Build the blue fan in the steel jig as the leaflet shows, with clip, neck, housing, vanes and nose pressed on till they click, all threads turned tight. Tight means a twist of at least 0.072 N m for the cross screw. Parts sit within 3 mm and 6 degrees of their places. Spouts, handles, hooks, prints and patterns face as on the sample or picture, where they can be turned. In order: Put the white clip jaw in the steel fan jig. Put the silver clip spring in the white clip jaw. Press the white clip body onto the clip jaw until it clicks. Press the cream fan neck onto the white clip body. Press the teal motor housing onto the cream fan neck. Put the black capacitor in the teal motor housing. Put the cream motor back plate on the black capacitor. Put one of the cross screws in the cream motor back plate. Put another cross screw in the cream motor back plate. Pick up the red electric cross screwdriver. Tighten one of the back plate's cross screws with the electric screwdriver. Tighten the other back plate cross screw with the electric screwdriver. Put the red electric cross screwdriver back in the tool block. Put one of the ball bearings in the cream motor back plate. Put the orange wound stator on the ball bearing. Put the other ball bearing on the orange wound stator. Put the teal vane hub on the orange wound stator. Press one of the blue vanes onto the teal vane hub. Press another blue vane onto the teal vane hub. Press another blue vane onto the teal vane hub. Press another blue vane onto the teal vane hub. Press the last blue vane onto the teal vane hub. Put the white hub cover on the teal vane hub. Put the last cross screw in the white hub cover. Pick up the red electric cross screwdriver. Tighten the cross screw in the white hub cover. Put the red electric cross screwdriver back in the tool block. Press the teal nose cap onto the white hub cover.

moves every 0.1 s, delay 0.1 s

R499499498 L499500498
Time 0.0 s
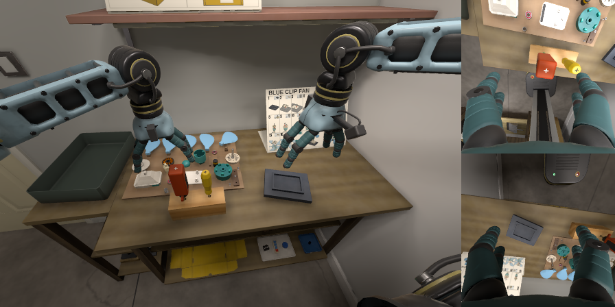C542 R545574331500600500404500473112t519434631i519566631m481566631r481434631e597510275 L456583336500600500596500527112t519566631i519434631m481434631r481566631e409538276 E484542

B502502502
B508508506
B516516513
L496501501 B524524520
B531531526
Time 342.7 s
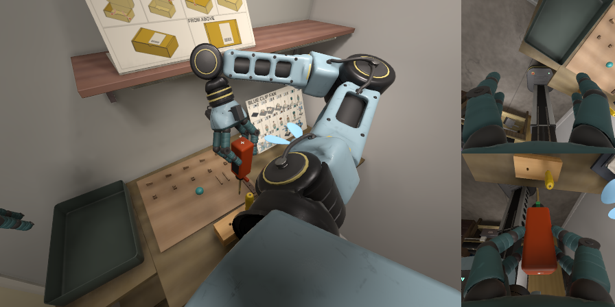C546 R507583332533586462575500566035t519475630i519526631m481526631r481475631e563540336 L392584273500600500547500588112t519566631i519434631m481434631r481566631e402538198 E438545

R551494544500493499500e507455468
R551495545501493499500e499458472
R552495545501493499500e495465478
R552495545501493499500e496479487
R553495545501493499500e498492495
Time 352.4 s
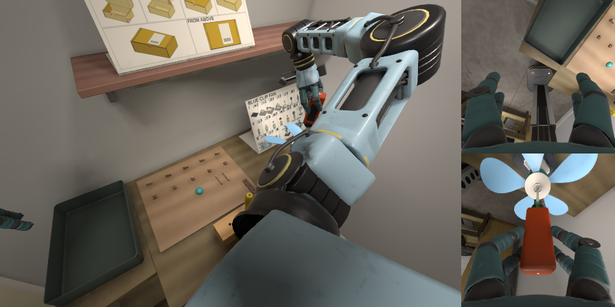C546 R571583390545587480543499590035t518474630i519525630m481525630r481475631e564524327 L391584273500600500547500588112t519566631i519434631m481434631r481566631e402538198 E438545

R500494497501498500500
R500494497501498500500
hold
R501497498500499500500
hold
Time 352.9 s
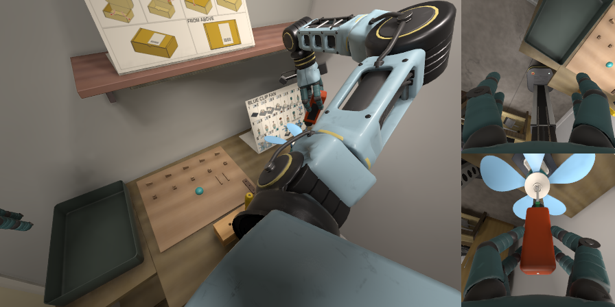C546 R571581390545588482539498592035t518474630i519525630m481525630r481475631e565523325 L391584273500600500547500588112t519566631i519434631m481434631r481566631e402538198 E438545

hold
hold
R497494495
R492490491
R482490482500501500500
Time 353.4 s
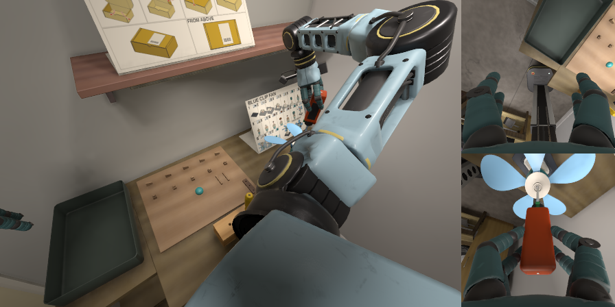C546 R571581390545587482539499592035t518474630i519525630m481525630r481475631e565523325 L391584273500600500547500588112t519566631i519434631m481434631r481566631e402538197 E438545

R472493472500503500500
R461497463500505500500
R455499457500508500500
R452501454499509500500
R451502452499510501500
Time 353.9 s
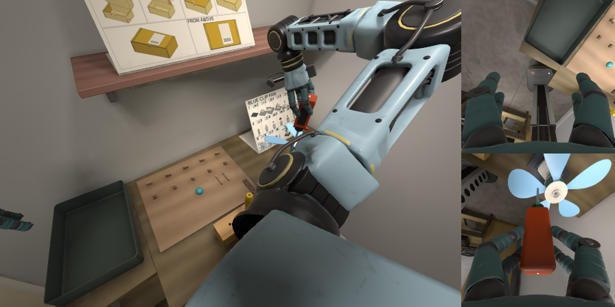C546 R556579377544587480544498590035t518474630i519525630m481525630r481474631e566519320 L391584273500600500547500588112t519566631i519434631m481434631r481566631e402538198 E438545

R451502452499510501500
R451502452499510501500
R451502452499510500500
R451502452499510500500e491495505
R450502452499510501500r500549467
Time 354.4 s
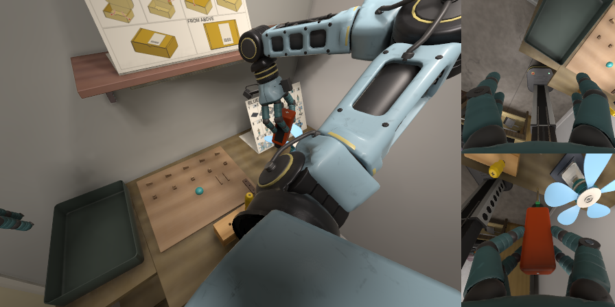C546 R535581357541587474556498583035t518474630i519525630m481525630r481474631e566516318 L392584273500600500547500588112t519566631i519434631m481434631r481566631e402538198 E438545

R450502453499510501500
R450502452499510501500
R451502453499510501500
R451506453499510501500
R453512455499510501500
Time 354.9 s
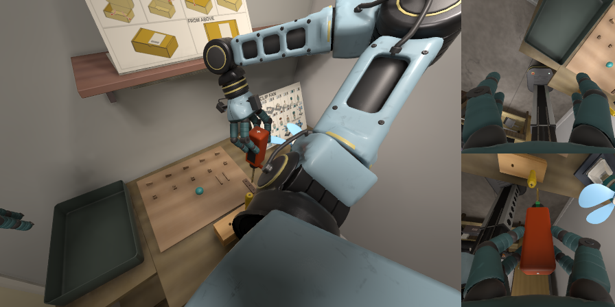C546 R513582337537587468567498574035t518474630i519525630m481525630r481474631e561515323 L392584274500600500547500588112t519566631i519434631m481434631r481566631e402538198 E438545

R459526460499511501500
R467540467499511501500
R479554478499510501500
R489561488499510501500
R496562494499509502500
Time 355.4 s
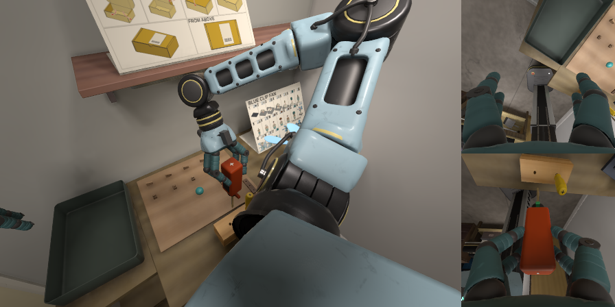C546 R499598324533587463577498564035t518474630i519525630m481525630r481474631e551519334 L392584274500600500547500588112t519566631i519434631m481434631r481566631e403538198 E438545

R499559497500508502500
R500548498500506501500
R501535498
R500519498
hold
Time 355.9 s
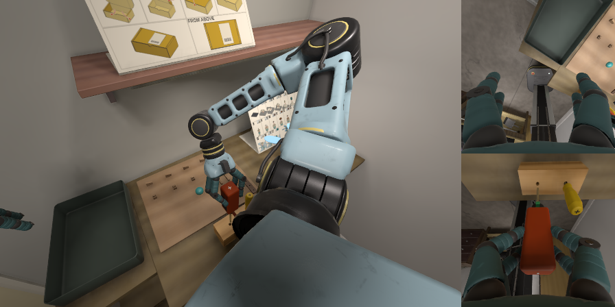C546 R498620323529586459583499556035t518474630i519525630m481525630r481474631e546529342 L392584273500600500547500588112t519566631i519434631m481434631r481566631e402538198 E438545

hold
hold
R501502499
R500506500
R500509500
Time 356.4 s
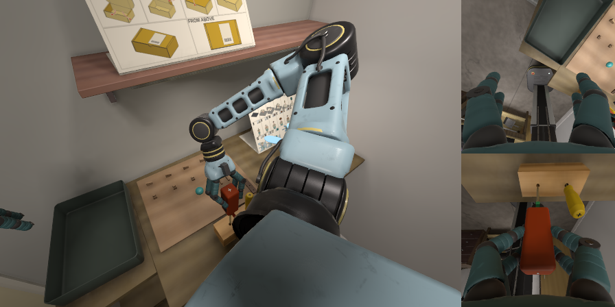C546 R498621323528587459583500556035t518474630i519525630m481525630r481474631e546531343 L392584274500600500547500588112t519566631i519434631m481434631r481566631e402538198 E438545

R500511500
R501515499
R501520498
R501524498
R500526499
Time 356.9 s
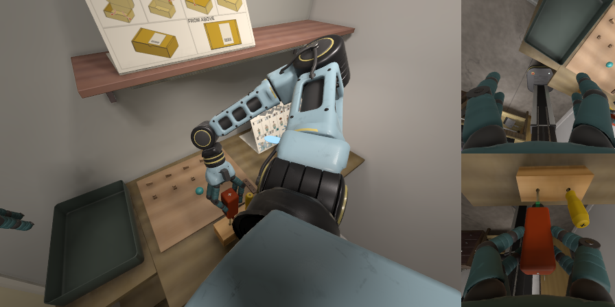C546 R498629323529587459583500556035t518474630i519525630m481525630r481474631e545536345 L392584274500600500547500588112t519566631i519434631m481434631r481566631e402538198 E438545

R500523499
R501519499
R501513499
R501509498
R500505498e500508501
